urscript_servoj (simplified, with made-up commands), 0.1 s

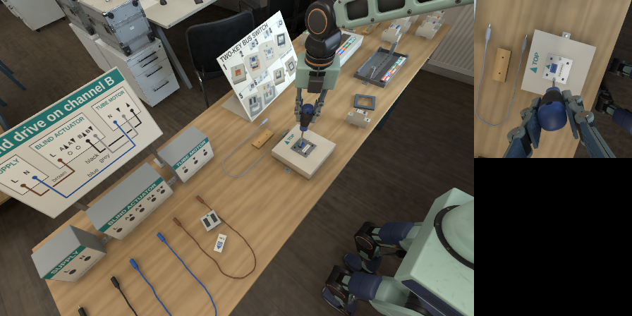R joints -8 18 -15 101 4 61 51, 500 -37 240, 2 -1 -100, -86 -52 -1, 31. Torso joints 406. Base. Camera 284 413 743, 45 -34 -83, -72 -68 -12
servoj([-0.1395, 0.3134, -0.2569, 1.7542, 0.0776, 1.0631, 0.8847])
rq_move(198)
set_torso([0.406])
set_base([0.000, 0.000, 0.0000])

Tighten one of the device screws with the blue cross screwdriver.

servoj([-0.0549, 0.3052, -0.1679, 1.7437, 0.0680, 1.0752, 0.3751])
rq_move(208)
set_base([0.000, 0.000, -0.0001])
